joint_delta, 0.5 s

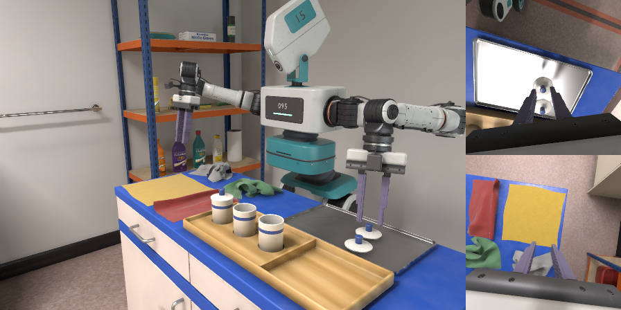R joints 109 40 -88 97 -82 97 -122, 497 -185 156, 17 0 -99, -1 -100 0, 40. L joints 88 93 -78 105 -93 91 -145, 385 530 52, 15 7 -99, -41 91 0, 36. Torso joints 216. Base. Camera 1114 934 404, -59 -77 -24, -79 61 -1

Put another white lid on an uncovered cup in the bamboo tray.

L482507486505494468501500 B500500500
